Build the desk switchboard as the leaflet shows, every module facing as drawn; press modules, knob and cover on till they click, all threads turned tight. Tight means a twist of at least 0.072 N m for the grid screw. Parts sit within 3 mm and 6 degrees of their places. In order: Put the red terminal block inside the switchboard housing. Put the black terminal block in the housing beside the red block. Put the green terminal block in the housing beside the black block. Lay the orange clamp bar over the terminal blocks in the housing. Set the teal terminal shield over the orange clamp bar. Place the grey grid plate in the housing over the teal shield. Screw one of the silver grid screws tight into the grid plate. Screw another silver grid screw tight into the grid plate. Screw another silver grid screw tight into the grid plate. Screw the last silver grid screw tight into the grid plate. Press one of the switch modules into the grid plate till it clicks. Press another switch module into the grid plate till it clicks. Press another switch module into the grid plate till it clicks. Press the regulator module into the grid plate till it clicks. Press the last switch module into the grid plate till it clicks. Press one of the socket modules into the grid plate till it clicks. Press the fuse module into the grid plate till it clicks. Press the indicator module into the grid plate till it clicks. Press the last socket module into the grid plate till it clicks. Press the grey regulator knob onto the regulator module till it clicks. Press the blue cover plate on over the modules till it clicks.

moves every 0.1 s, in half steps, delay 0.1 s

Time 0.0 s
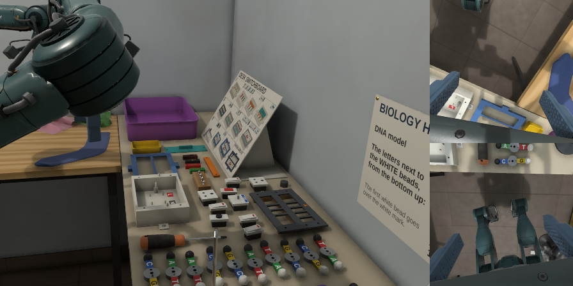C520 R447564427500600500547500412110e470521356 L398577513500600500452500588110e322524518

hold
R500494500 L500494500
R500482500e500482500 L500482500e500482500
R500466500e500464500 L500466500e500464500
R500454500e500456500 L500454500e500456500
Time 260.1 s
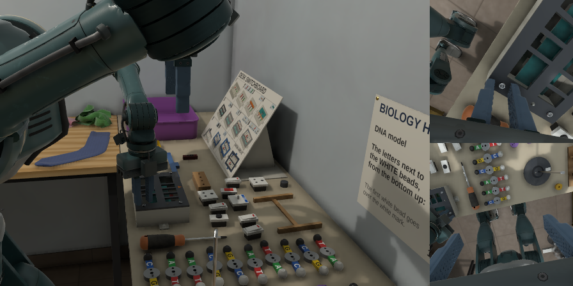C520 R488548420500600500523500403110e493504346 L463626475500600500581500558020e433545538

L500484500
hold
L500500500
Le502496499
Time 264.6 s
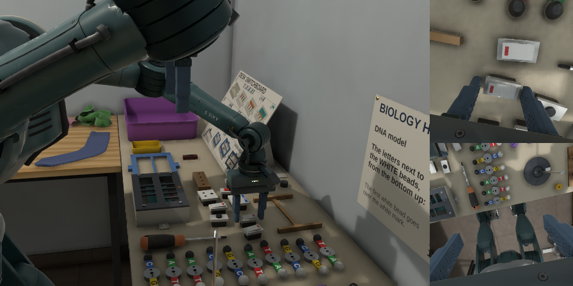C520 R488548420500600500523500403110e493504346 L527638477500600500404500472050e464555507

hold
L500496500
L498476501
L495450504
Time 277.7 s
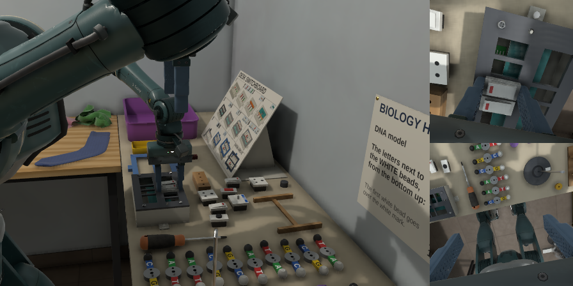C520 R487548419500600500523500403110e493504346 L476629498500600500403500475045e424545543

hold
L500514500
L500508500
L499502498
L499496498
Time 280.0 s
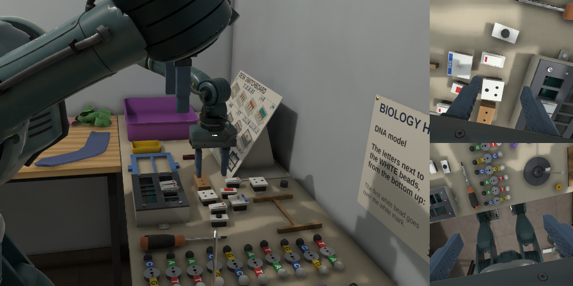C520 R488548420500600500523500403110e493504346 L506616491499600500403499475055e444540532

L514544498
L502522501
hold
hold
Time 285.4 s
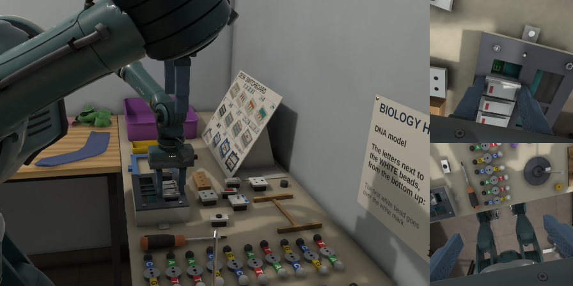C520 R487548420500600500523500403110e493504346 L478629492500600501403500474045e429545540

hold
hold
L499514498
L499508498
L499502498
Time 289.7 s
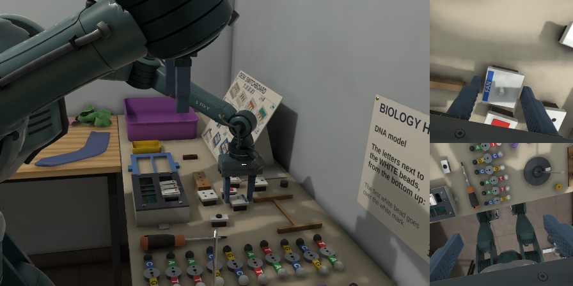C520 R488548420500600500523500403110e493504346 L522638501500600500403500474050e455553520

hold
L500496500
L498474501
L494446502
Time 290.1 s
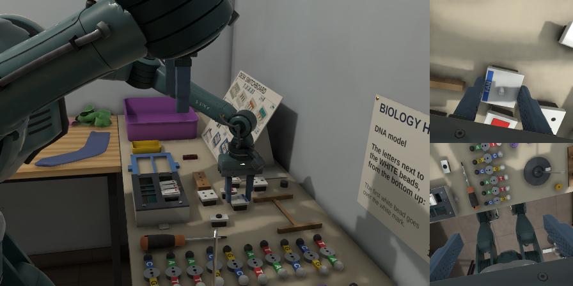C520 R488548420500600500523500403110e493504346 L522637501500600500403500475045e455553520

L481420506
L460406512
L435414519
L411434524501500502500
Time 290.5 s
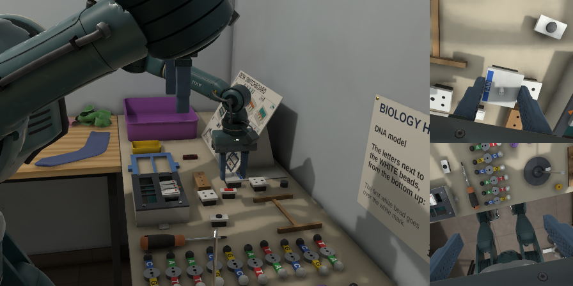C520 R488548420500600500523500403110e493504346 L516619503501600500403501475045e450544527

L396460528
Re498500501 L388482530e405482554
L386496531
L388502530
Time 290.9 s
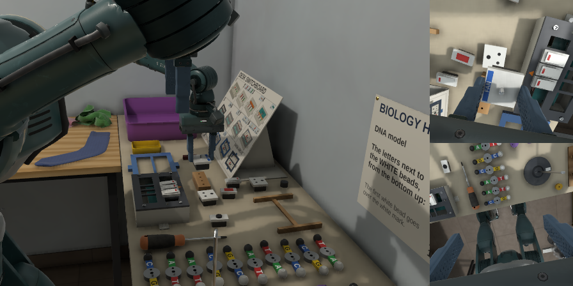C520 R488548420500600500523500403110e493504346 L493611509501600500403501475045e430538540

L401518526501500502500
L421534521
L451544512
L478546504
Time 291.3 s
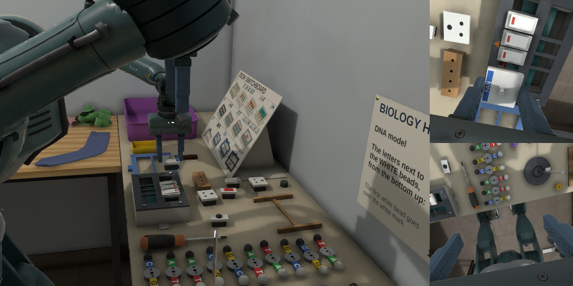C520 R488548420500600500523500403110e493504346 L474616514500600501403500475045e411540546

L494530500
L498510501
hold
hold
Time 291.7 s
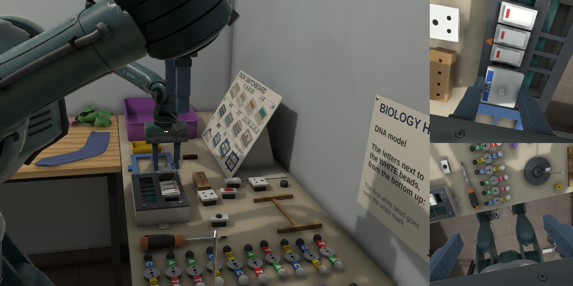C520 R488548420500600500523500403110e493504346 L472621514500600501403500475045e409542546

L501504502
L499510504498500501500
L499514502
L500514500
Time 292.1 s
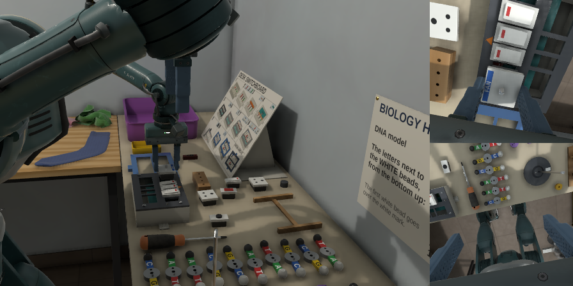C520 R488548420500600500523500403110e493504346 L472622514500600500403500475045e409542546

L500512500
L500512500
L500514500
L500514500
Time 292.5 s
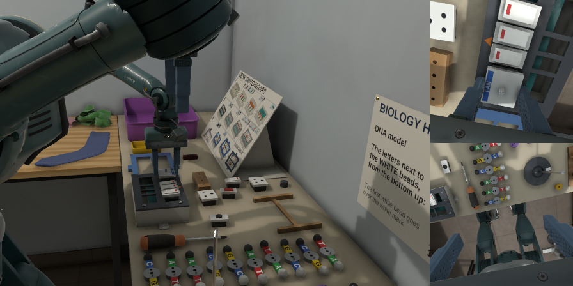C520 R488548420500600500523500403110e493504346 L472625514500600500403500475045e410543546

L500510500
hold
hold
hold
L500506500
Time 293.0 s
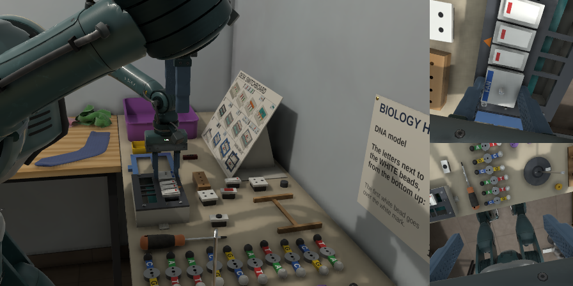C520 R488548420500600500523500403110e493504346 L472627514500600500403500475045e410544546

L500512500
L500514500
L500514500
L500518500
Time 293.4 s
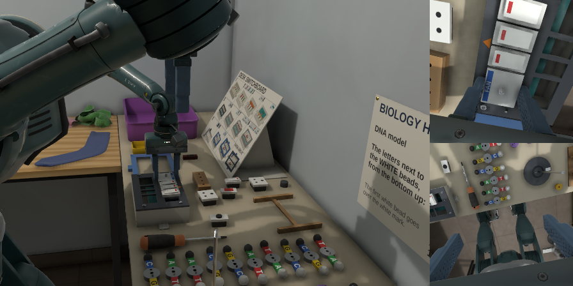C520 R488548420500600500523500403110e493504346 L472629514500600500403500475045e411544546

L500522500
L500522500
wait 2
L500514500
L500508500
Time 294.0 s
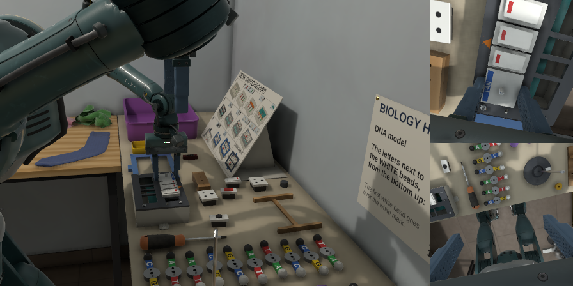C520 R487548419500600500523500403110e493504346 L472629514500600500403500475045e411544546

L500500500
L500496500
hold
hold
L500496500500500500510
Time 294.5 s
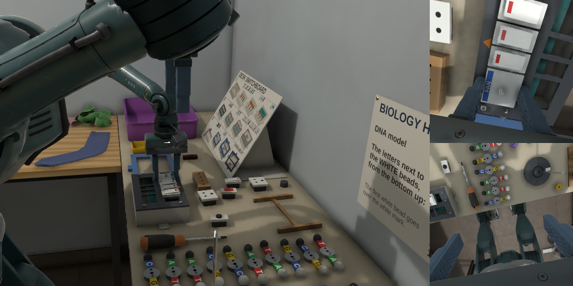C520 R488548420500600500523500403110e493504346 L472629514500600500403500475045e411544546

hold
hold
L500500500
L500484500e502490499
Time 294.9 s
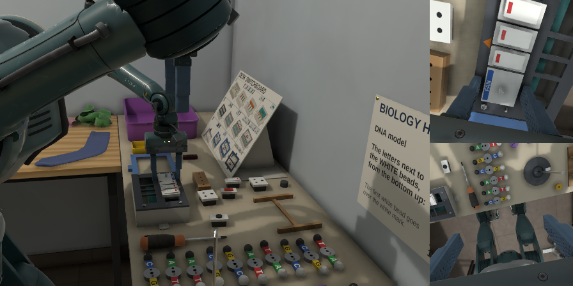C520 R488548420500600500523500403110e493504346 L472628514500600500403500475055e411544546

L502458501
L509442504500490500500
L523438508500472500500
L534450511500450500500
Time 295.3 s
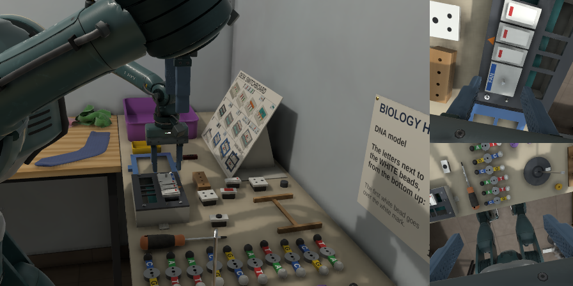C520 R488548420500600500523500403110e493504346 L473621515500600500404500472055e409541546

L537470512501428502500
L537486512501416502500
Re498500501 L539494514500414500500e531492493
L544498514500414500500
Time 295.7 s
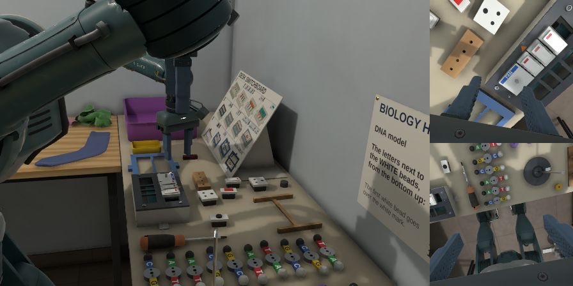C520 R488548420500600500523500403110e493504346 L481613517499600500430500429055e414540545

L548498515502414499500
L546500514500414500500
L546500516499412498500
L546500516502412499500
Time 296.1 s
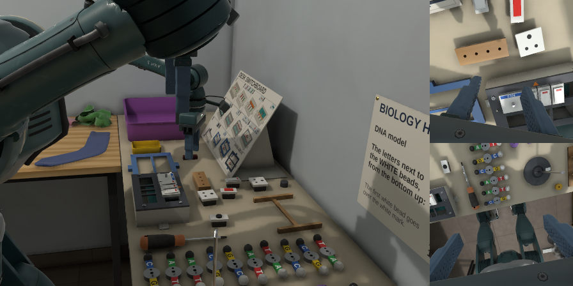C520 R488548420500600500523500403110e492504346 L491612521499600500488500401055e422539543

Re499500498 L548500513502414499500e539496484
L548500513500414500500e539494483
L548498515500414500500
L546500516502414499500
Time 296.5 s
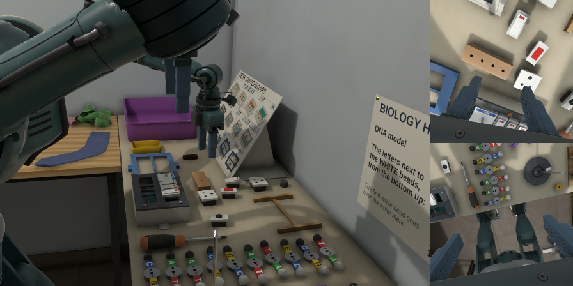C520 R488548420500600500523500403110e492504345 L501612524500600500553500415055e430539540

L546500516502414499500
L544502514500414500500
L541508513499414498500
L536516510502418499500
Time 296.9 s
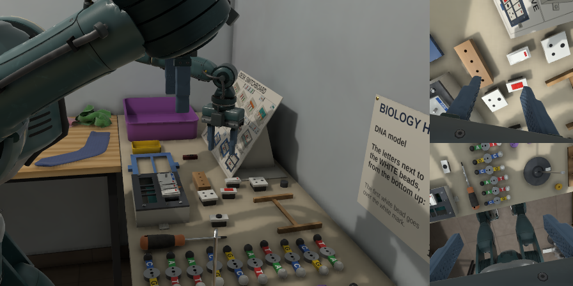C520 R488548420500600500523500403110e492504346 L511613528499600500594501465055e439540535

L534524511502430499500
L529536508500452500500
L521548507499478498500
L511542503
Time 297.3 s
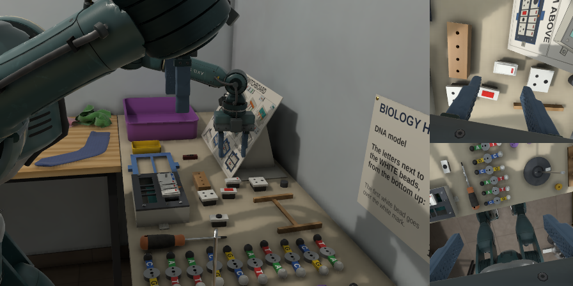C520 R488548420500600500523500403110e492504346 L518618530499600500599501516055e446544530

L502520501
L500504500
hold
hold
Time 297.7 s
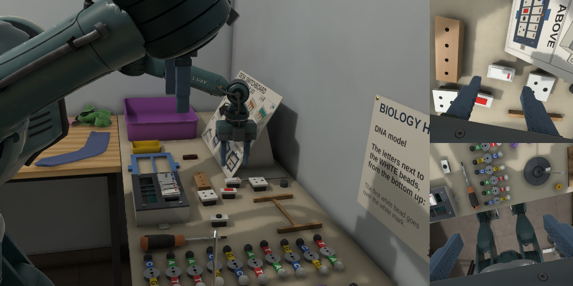C520 R488548420500600500523500403110e492504346 L519624531500600500598500519055e448547529

L499518498500498500500
L499536498500496500500
L499548498
L500548500
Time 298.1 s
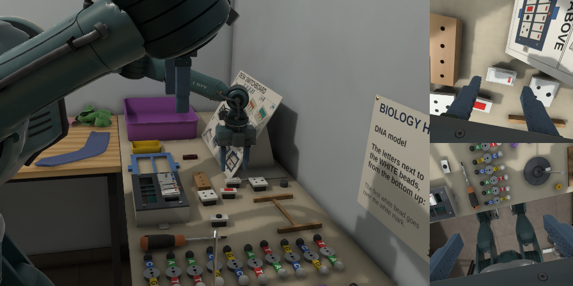C520 R488548420500600500523500403110e492504346 L519629530500600500598500520055e448549528

L502542499
L502532499500500500500
L500518500
hold
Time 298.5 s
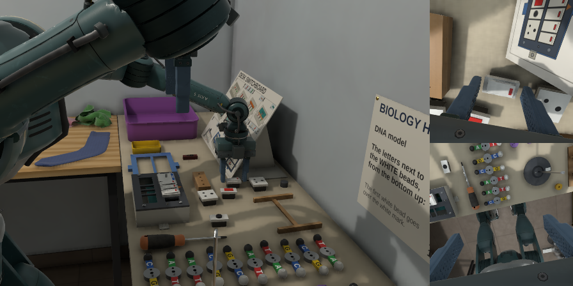C520 R488548420500600500523500403110e492504346 L519637530500600500598500520055e450554525

hold
hold
L500500500500500500478
hold
hold
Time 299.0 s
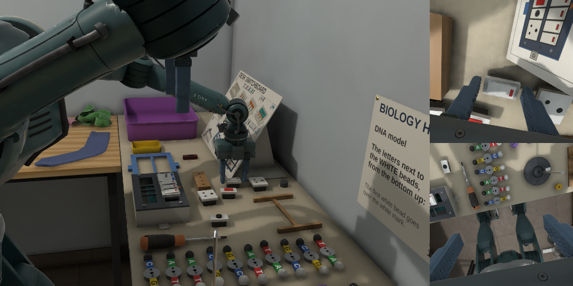C520 R488548420500600500523500403110e492504346 L519638530500600500598500520053e450554525

hold
L500496500
L500476500
L495450497e492466517
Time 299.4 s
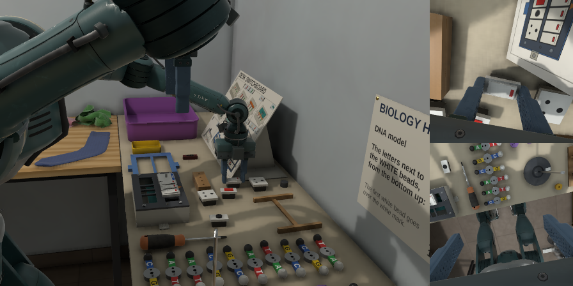C520 R488548420500600500523500403110e492504346 L519637530500600500598500520045e450554525

L486424487e479448527
L474408474
L456414456501498502500
L441434440501498502500
